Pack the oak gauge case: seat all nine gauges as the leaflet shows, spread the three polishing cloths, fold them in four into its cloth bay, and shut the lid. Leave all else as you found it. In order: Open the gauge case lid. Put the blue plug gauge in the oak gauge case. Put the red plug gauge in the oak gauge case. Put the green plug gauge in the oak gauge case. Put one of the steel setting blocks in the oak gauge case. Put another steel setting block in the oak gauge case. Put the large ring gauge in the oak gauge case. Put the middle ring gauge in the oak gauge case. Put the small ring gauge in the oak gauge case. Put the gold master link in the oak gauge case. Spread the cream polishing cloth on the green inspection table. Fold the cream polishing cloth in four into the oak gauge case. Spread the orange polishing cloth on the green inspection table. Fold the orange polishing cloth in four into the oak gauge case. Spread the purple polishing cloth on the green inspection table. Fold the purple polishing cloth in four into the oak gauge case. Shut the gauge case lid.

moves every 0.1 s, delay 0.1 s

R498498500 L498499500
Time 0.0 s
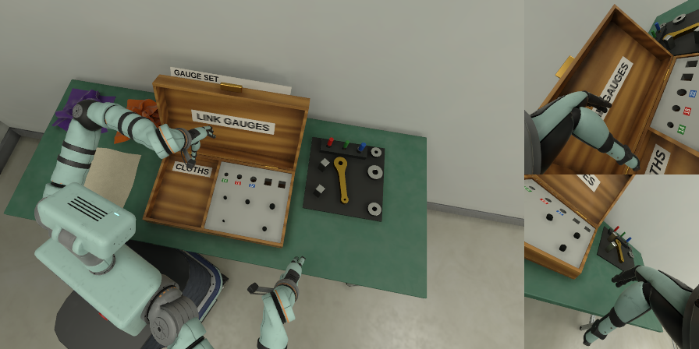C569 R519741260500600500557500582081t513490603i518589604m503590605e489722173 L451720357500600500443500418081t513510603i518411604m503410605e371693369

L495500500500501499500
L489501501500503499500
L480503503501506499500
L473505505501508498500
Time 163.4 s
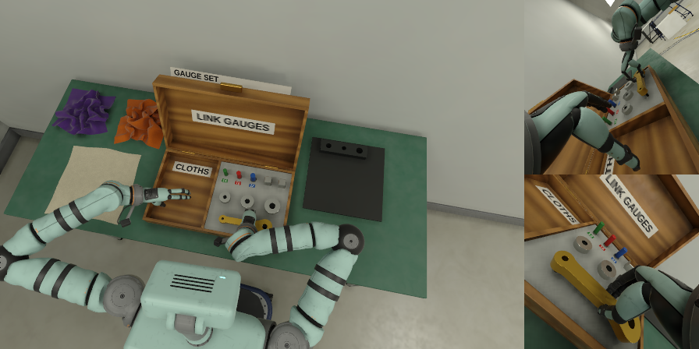C569 R487757302501600501523499597016t512524604i518552605m504553606e556710279 L427743318537593508410538479081t513510603i518411604m503410605e335702264

R500498498500504499500
R500498498500503499500
hold
hold
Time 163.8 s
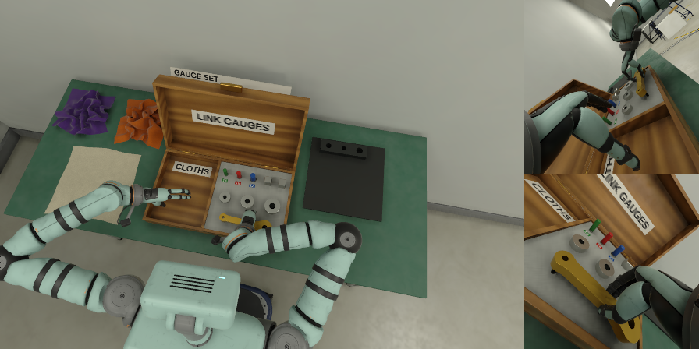C569 R487757302503600501528498596016t512524604i518552605m504552606e554707280 L427743318537593508410538479081t513510603i518411604m503410605e335702264

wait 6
Rt504525490m500490495
hold
hold
Rt504527489m500490495
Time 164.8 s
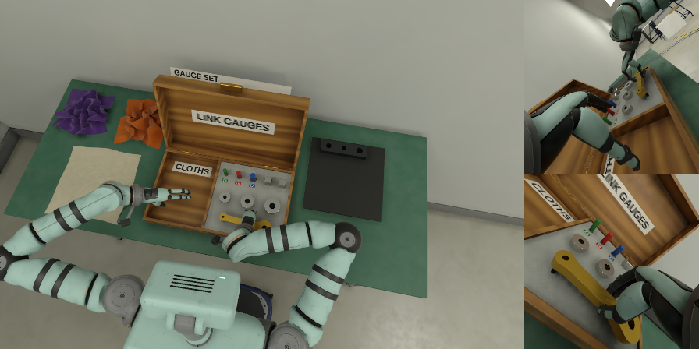C569 R487757302503600501528498596016t513524604i518552605m504552605e553707280 L427743318537593508410538479081t513510603i518411604m503410605e335702264

hold
hold
hold
hold
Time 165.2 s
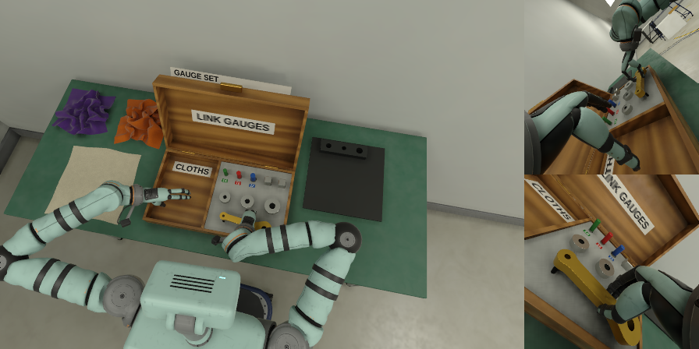C569 R487757302503600501528498596015t513524604i518552605m504552605e553707280 L427743318537593508410538479081t513510603i518411604m503410605e335702264

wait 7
Rt502525490i499486494m500491496
Rt502523491i499487495
Rt501522492i499488496m501492497
Rt501521493i500488496
Rt501520493i500489496
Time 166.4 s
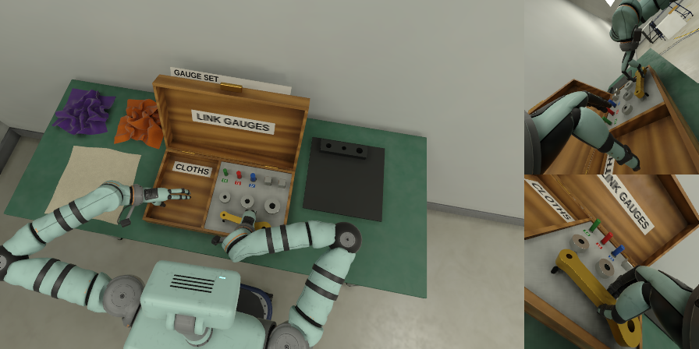C569 R487757302503600501528498596016t513524604i516552605m504552605e553707280 L427743318537593508410538479081t513510603i518411604m503410605e335702264

Rm500492497
Rt501519493
hold
hold
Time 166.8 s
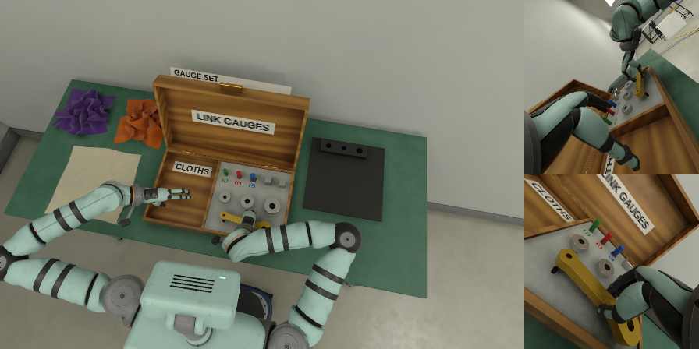C569 R487757302503600501528498596016t513524604i517553605m504552606e553707280 L427743318537593508410538479081t513510603i518411604m503410605e335702264

Rt500518494
hold
hold
hold
hold
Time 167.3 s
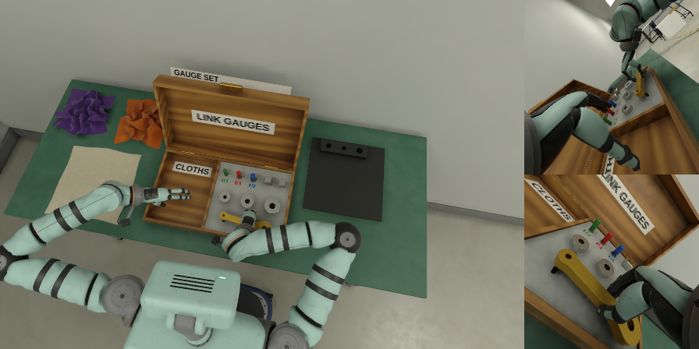C569 R487757302503600501528498596016t513524604i517552605m504552606e553707280 L427743318537593508410538479081t513510603i518411604m503410605e335702264

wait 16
R500498499500499500500t500519494i500490497
R500498499500497500500
R501498499499496500500
R501498499499495500500
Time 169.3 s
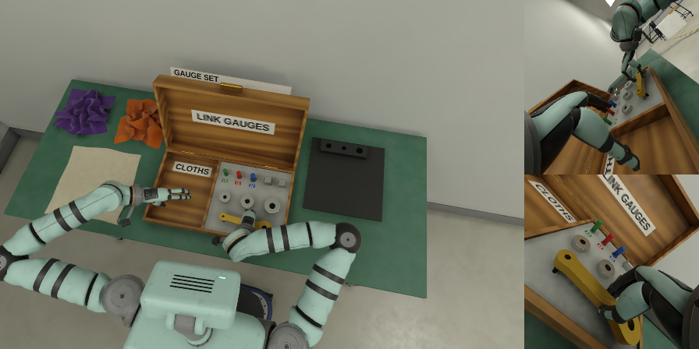C569 R487757302503600501525499597016t512524604i517552605m504552606e554708280 L426743318537593508410538479081t513510603i518411604m503410605e335702264

R501498499499494500500
R501498498499495500500
R500498499500496501500
R500498499
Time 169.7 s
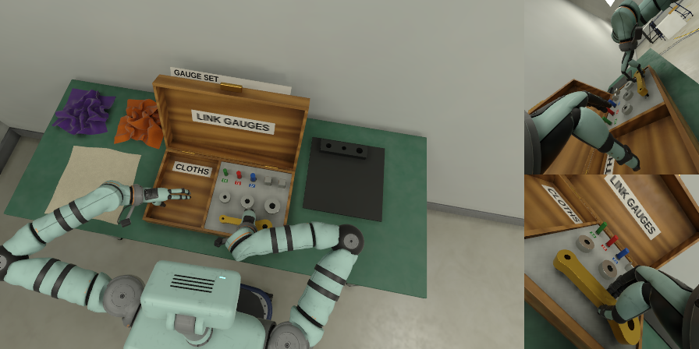C569 R487757302503600499518500598016t512524604i517552605m504552606e556711279 L427743318537593508410538479081t513510603i518411604m503410605e335702264

hold
R501498498500500500500
hold
hold
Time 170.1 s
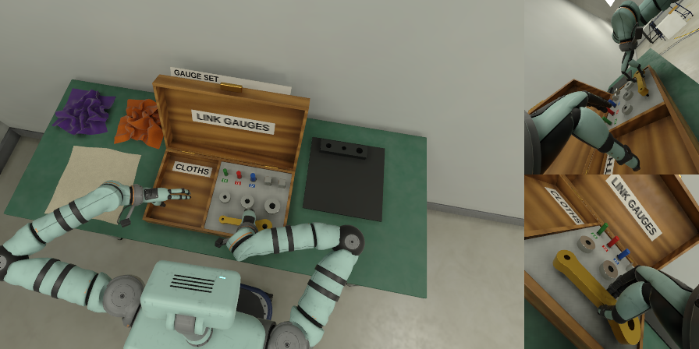C569 R487757302502600499516500599016t512524604i517552605m504552606e557712279 L427743318537593508410538479081t513510603i518411604m503410605e335702264

hold
R500499498501501501500
R500500498
R501502499
R501503499
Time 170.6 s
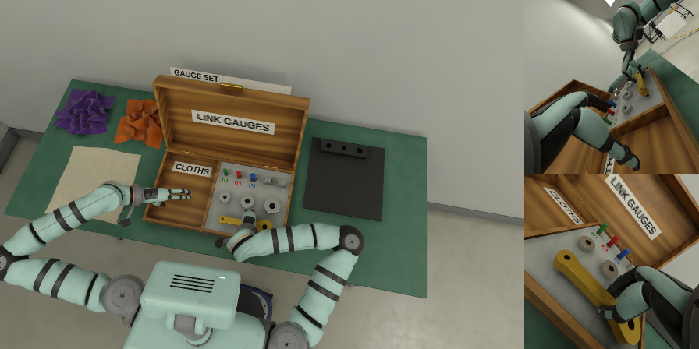C569 R487758302501600500517500598016t512524604i517552605m504552606e557712279 L427743318537593508410538479081t513510603i518411604m503410605e335702264

R501502498
R501501498
R501500499
hold
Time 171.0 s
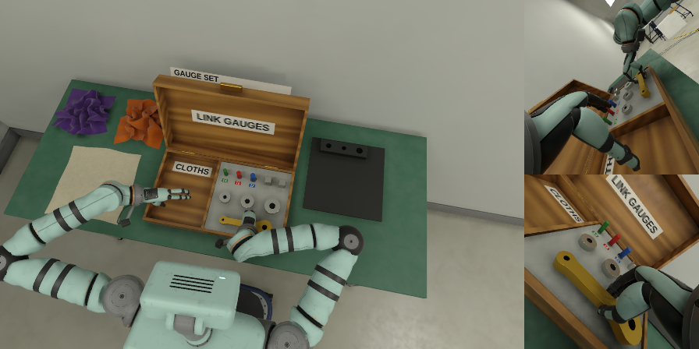C569 R487759302501600500517500598016t512524604i517552605m504552606e557714279 L426743318537593508410538479081t513510603i518411604m503410605e335702264

hold
R500499499
R501501499
R501502499
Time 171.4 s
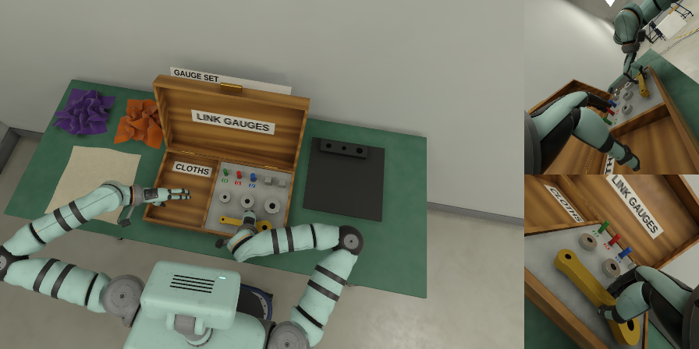C569 R487760302501600500517500598016t512524604i517552605m504552606e557714279 L427743318537593509410538479081t513510603i518411604m503410605e335702264

R501502499
R501501499
R500500499e500507501
hold
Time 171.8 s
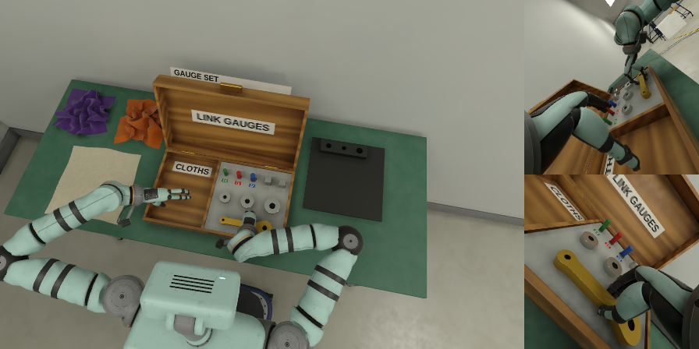C569 R487761302501600500517500598016t512524604i517552605m504552606e557715279 L426743318537593509410538479081t513510603i518411604m503410605e335702264

R501500499
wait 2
R501499499t500510497i500495498m500496498
R501498499t501500500i500499500m500499500
Rt500499500i500501500m500501500
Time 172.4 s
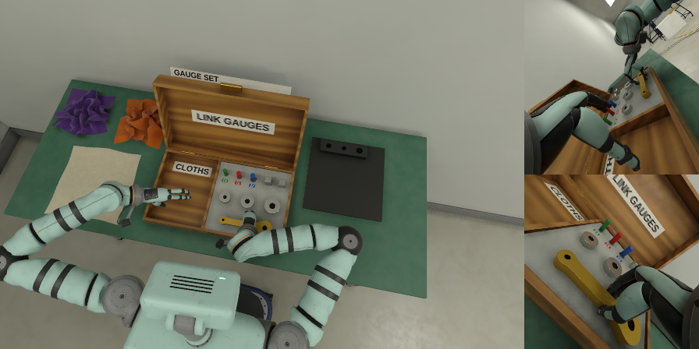C569 R487761302501600500517500598017t512523605i517552605m504552606e557716279 L426743318537593508410538479081t513510603i518411604m503410605e335702264

Rt500499500i500502500m500502500
R500498498t500499500i500503500m500503500
Rt500498500i500503500m500503500
Rt500492500i500508500m500509500
Rt500491500i500510500m500511500
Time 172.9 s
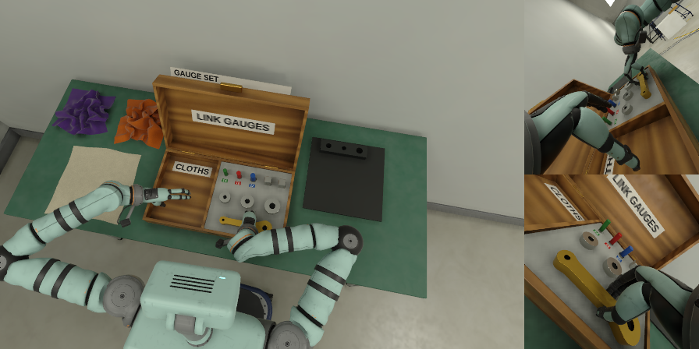C569 R487761302501600500517500598022t513521605i517555605m504555606e557716279 L427743318537593509410538479081t513510603i518411604m503410605e335702264

Rt500494500
Ri501505500
hold
R500494498e500487497 L501494498e501495502
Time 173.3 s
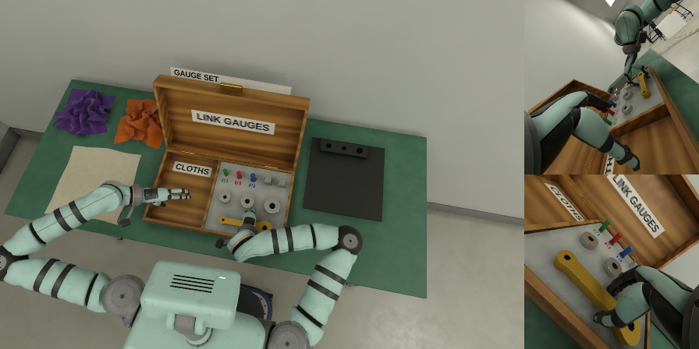C569 R487761302501600500517500598040t512513605i517565605m504566606e557716279 L427743318537593508410538479081t513510603i518411604m503410605e335702264

R500487498e499469493 L500487498e501487501
R500480497501500500500e499461488 L500480497501500500500e501480500
R501475497e498460487 L500475496e500477501
R501471498e498460486 L501472497e501476502
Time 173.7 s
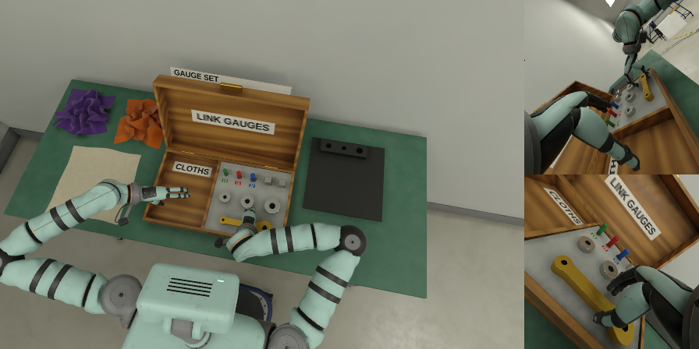C569 R487756302501600501517499598041t512513605i518566605m504566606e556704276 L426738318537593509410538479081t513510603i518411604m503410605e335697263

R501474499500500500500e498465488 L501474499e501477503
R501478500e498472490 L501478500e501479503
R501480500e499475491 L501479500e500480502
R501480499e499476491 L501479499e500481502
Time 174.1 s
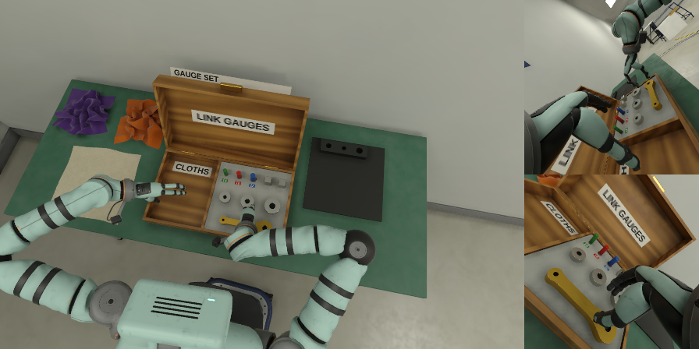C569 R487745301502600501517499598041t512513605i518566605m504566606e555687271 L426727317537593509410538480081t513510603i518411604m503410605e335686263

R501479498e498476492 L501479498e500483502
R501480498e498479493 L500481499e500484502
R500481499e498480493 L500482499e500485502
R500481500e498479494 L501481499e500486502
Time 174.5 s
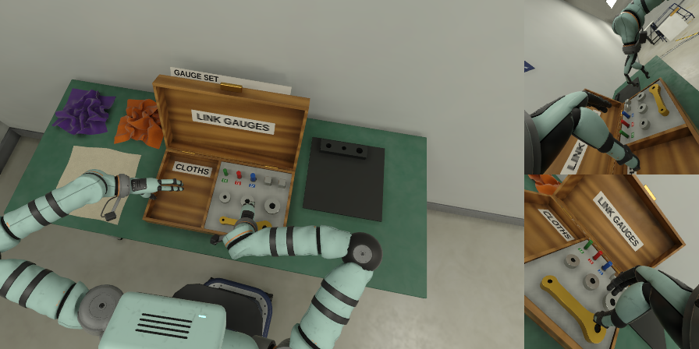C569 R487736301502600501517499598041t512513605i518566605m504566606e554676267 L426718317537593509410538479081t513510603i518411604m503410605e335678263

R501482499e499480494 L501481499e500487502
R501482499e499480494 L501482499e500488503
R501481499e498478494 L501480499e500487503
R501482499e498478494 L501482500e500488503
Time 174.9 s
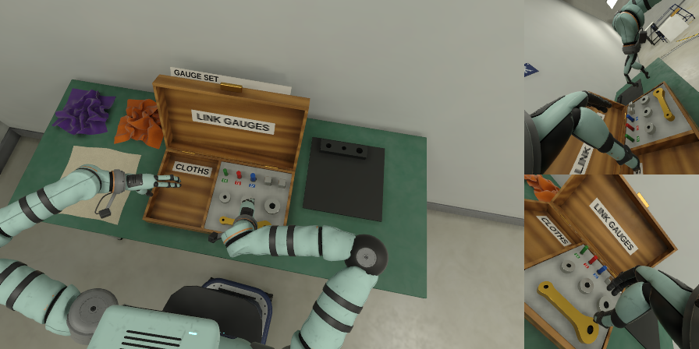C569 R487729302502600501517499598041t512513605i518566605m504566606e553666264 L426710318537593509410538480081t513510603i518411604m503410605e334672264

R501487499e498482496 L501487499e500493504
R501493499499500501500e498489498 L501493500499500500500e499500504
R501497500 L501497500e500502503
R501500500500500500500 Le500503501
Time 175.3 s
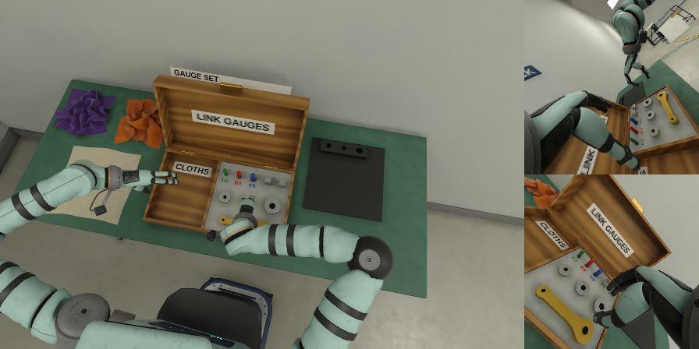C569 R487723302501600500517500598041t512513605i518566605m504566606e552658262 L427705318537593508410538479081t513510603i518411604m503410605e334668265

R501498499
hold
hold
B500502500
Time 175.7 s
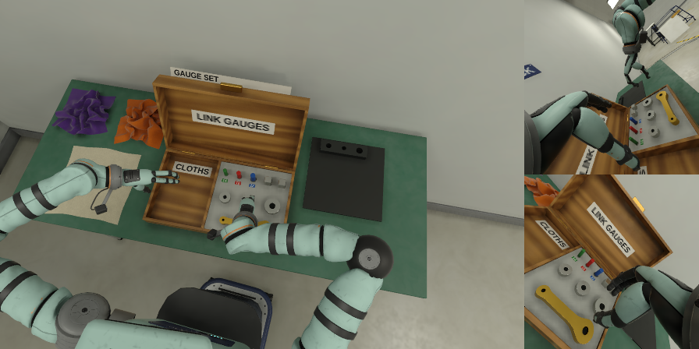C569 R487724302501600500517500598041t512513605i518566605m504566606e552658262 L427705318537593508410538479081t513510603i518411604m503410605e334669265

B500508501
B499516501
B499525501
B499533502
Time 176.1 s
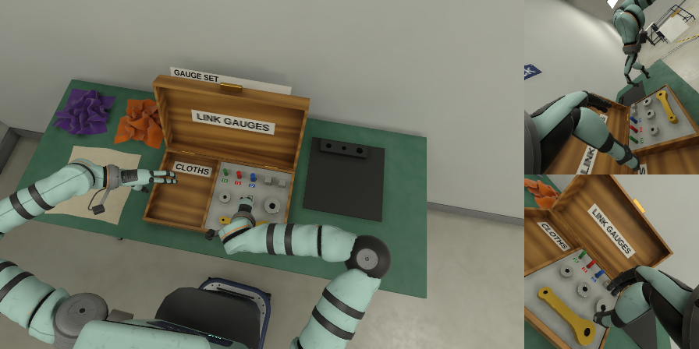C569 R484724302501600500517500599041t512513605i518566605m504566606e549658263 L424705319536593508410537479081t513510603i518411604m503410605e330669265

B499540503
B499546503
B499552504
B498557504
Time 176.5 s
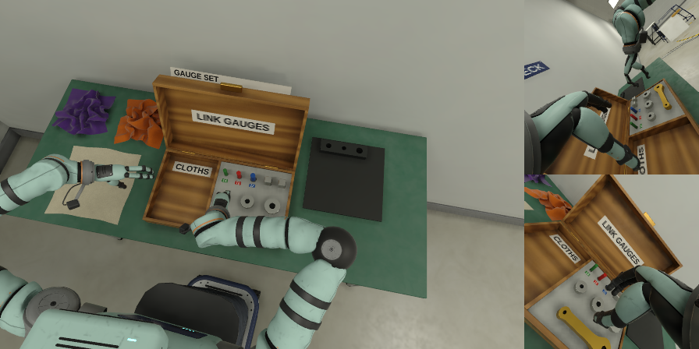C569 R466723307501600500516500599041t512513605i518566605m504566606e532658268 L406705322537593509410538478081t513510603i518411604m503410605e313669268

B498561504
B498565504
B498568505
L498499499 B498569505
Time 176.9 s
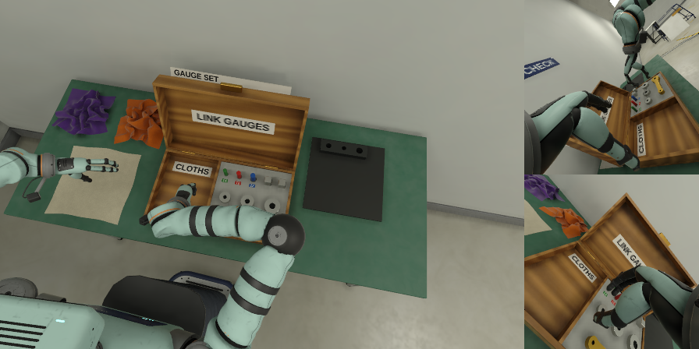C569 R439723313501600500515500599041t512513605i518566605m504566606e505658275 L378705328536593509410538477081t513510603i518411604m503410605e286669272

B498570505
B498569505
B498567504
B498565504
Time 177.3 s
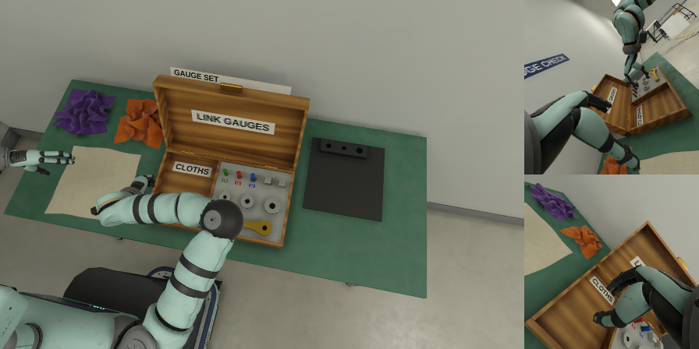C569 R406723319502600500514500599041t512513605i518566605m504566606e474658282 L345705334537593509411538476081t513510603i518411604m503410605e255669276

B498562504
B499557504
B499552504
B499546503
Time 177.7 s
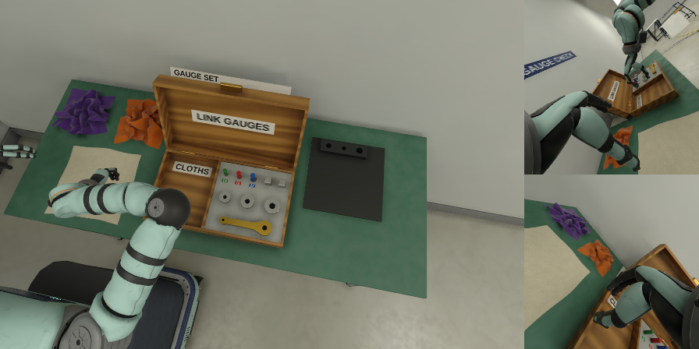C569 R378723325502600500512500599041t512513605i518566605m504566606e446658288 L317705338537593510411538475081t513510603i518411604m503410605e228669280

B499539503
B499532502
B499525501
B499517501
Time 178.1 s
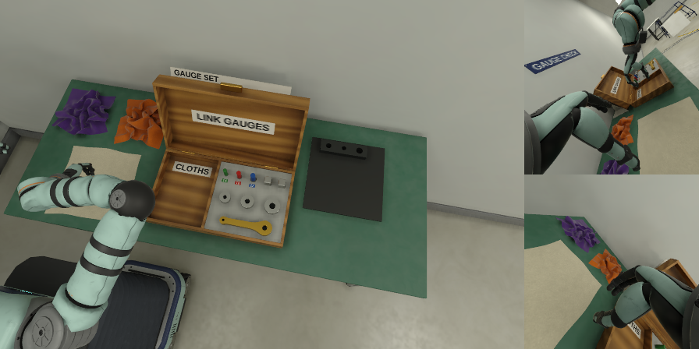C569 R360723328502600500512500599041t512513605i518566605m504566606e428658292 L298705341536593510411538474081t513510603i518411604m503410605e210669282

B500508501
hold
hold
hold
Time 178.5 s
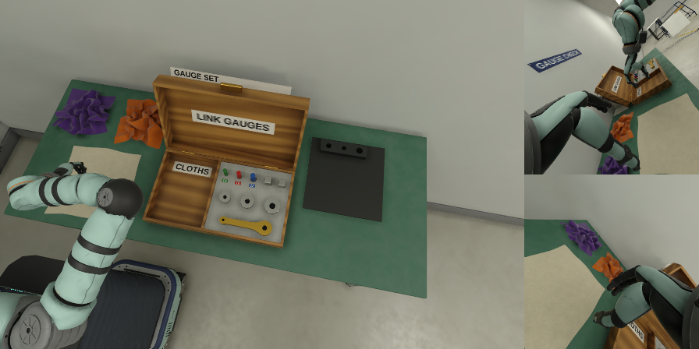C569 R355723329502600500511500599041t512513605i518566605m504566606e424658293 L294705342536593510411538474081t513510603i518411604m503410605e205669283

hold
hold
R499501498t500505500i500497500m499496499 L500501499500498501500t500497501i500503501m500503500
R502504496i500498500m499498499 L504504499499496502500t500492501i500509501m500509500
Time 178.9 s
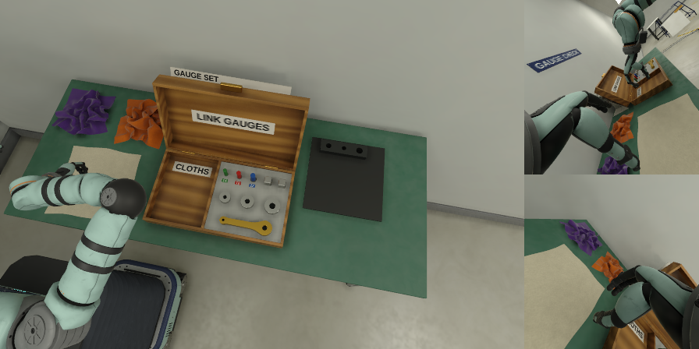C569 R355723329501600500511500599041t512513605i518566605m504566606e423658293 L294705342536593510411538474081t513510603i518411604m503410605e205669283

R504506495500501500500t501510498i500494499m500496499 L507507500498494502500t500488501i500511501m500512500
R505508494t500502500i500497500m500497500 L508510500497492503500t500488500i500512500m500512500
R505511492500501501500t500506499i500496500 L509513500497490504500t500489500i500511500m500512500
R504513492500502501500t500497501i500500501 L510515500497489505500t500489500i500511500m500512500
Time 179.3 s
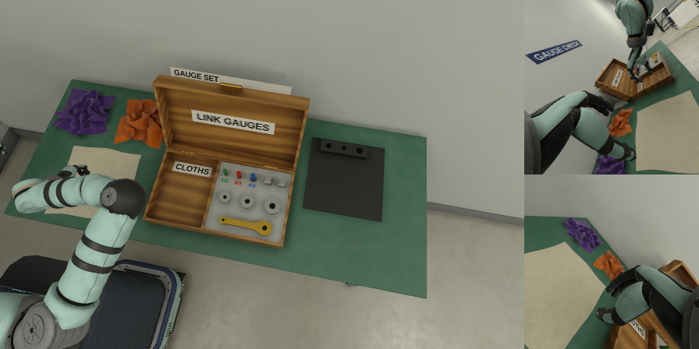C569 R356727327502600500512500599029t513520604i518561605m504562605e424660294 L296709342532594510413534465064t513499605i518423606m503422605e206669285

R504514491500502500500t500498500 L510516500497488505500t500487500i500511500m500512500
R505515491500502500500 L510516501496487505500t500498500i500501500m500502500
R505514491 L511516501496487506500t500489499i500506499m500503499
R504514491500501500500 L511516501496488506500t500500499i500503500m500502500
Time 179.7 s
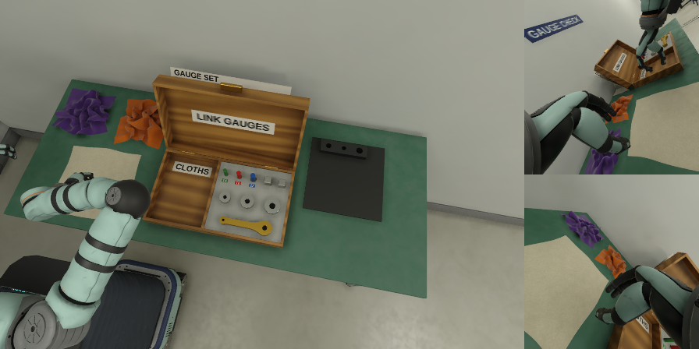C569 R358733324501600500515500599030t513519604i518561606m503561605e424663295 L300717343523597510418525448040t513487605i518434606m503434605e208671290

R505514491500502500500 L511516501497488505500t500496500i500505500m500505500
R505514491 L510516501497487505500t500498500i500503500m500504500
R504515491500501500500 L510516501496487505500t501488498i500508498m500503499
R504515492500502500500 L511517501496487505500t500499500i500501500m500502500
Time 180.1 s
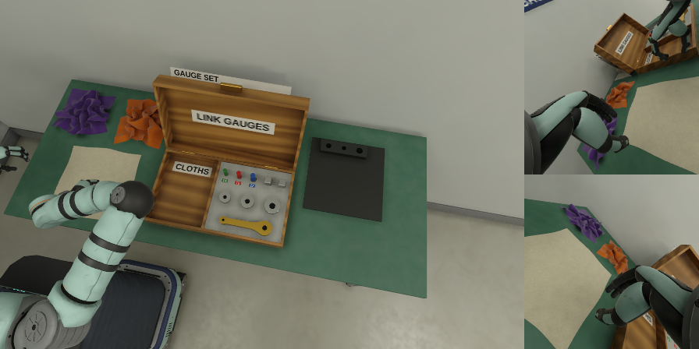C569 R360740321501600500517500599030t513518604i518561606m503561605e425668295 L304725344514599507428515432033t513484604i518438605m503438605e213675298

R504515493 L511517501497487505500t500494499i500505499m500503500
R504514493 L511516501497487505500t499504501i500497501m500500501
R503515492 L509516499497488505500
R503516493 L507518496497488504500
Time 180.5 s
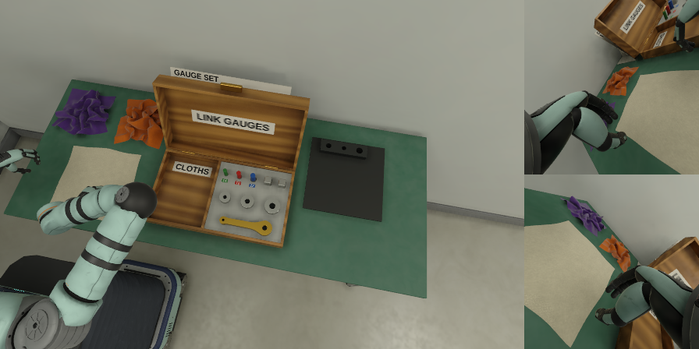C569 R361747318501600500519500598030t513518604i518561606m503561605e425673296 L308733345505600503442506419024t513478604i518443605m503440605e221681308

R503515494 L502521487498488503500
R502515494 L496524479499488502500
R501516493 L493525474500488501500
R501515494 L492526471500488500500
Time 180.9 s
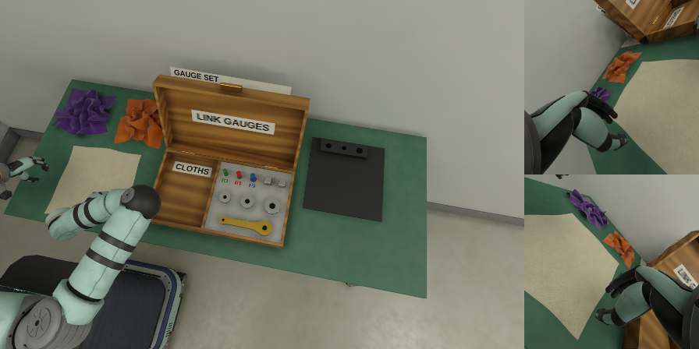C569 R362755316501600500519500598030t513518604i518561606m503561605e425679297 L309743340500600500458500409030t512482604i518440605m503439605e225687312

R502516496 L491526471500488500500e501520499
R501516496 L492526472500489500500e503521499
R501516496 L494529476500491500500
R500516497 L495531481499494500500
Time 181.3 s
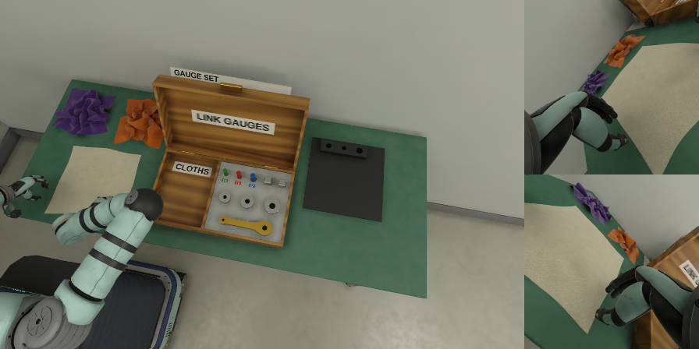C569 R363763314501600500519500598030t513518604i518561606m503561605e424686297 L305755328501600501475501403030t512482604i518440605m503439605e226696311

R500512498 L497527487
R500509497 L498521492500499501500
R500506498 L500513496
L500507498
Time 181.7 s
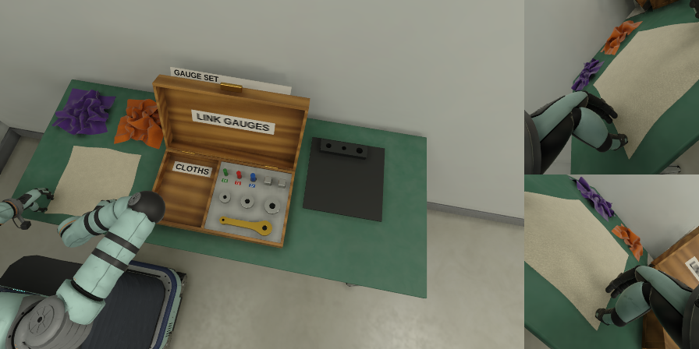C569 R363769313501600500519500598030t513518604i518561606m503561605e424691297 L304768322500600500481500402030t512482604i518440605m503439605e226707309

R500500499 L500502498
hold
hold
L501499499
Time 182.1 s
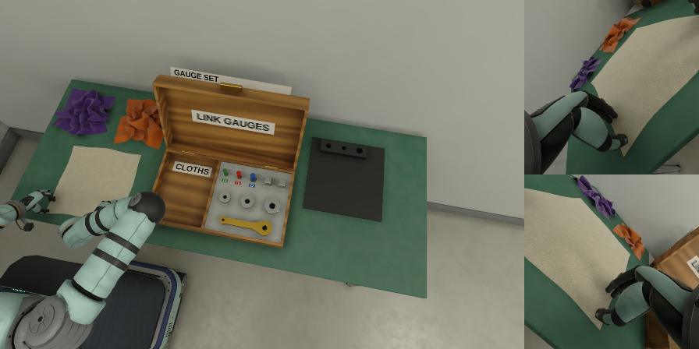C569 R362770313501600500519500598030t513518604i518561606m503561605e424692297 L303770322500600500481500402030t512482604i518440605m503439605e227708308

hold
R501498499
R501499499 L500499499
R500502499 L500501499
R500504499 L500504499
R501505499 L501505500
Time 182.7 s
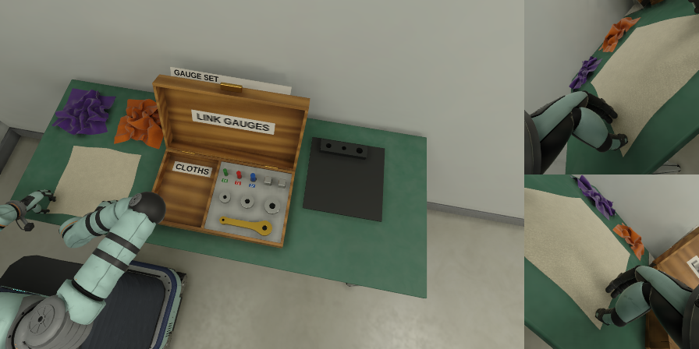C569 R363771313501600500519500598030t513518604i518561606m503561605e424692297 L303771322500600500481500402030t512482604i518440605m503439605e227709308

R501504499 L501504500
R500502499 L500502499
L500500499
hold
